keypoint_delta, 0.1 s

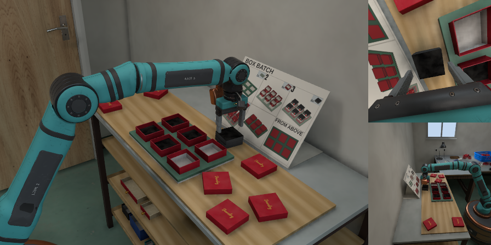R 174 696 1170, 0 100 0, -89 0 -45, 88. Camera 780, 0 50 86, 100 0 0

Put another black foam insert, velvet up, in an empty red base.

R500502500501500501501501501
